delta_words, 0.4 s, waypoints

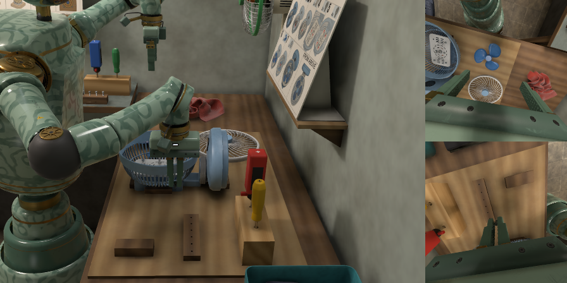R -68 535 904, 1 100 0, -100 1 -4, 8. L -183 391 1421, 0 100 0, -6 0 100, 110. Base. Camera 700, 2 43 90, 100 -4 0

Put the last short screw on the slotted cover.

R left 72 up 20 away 134 tipleft 1 close 3 L right 0 B500500500
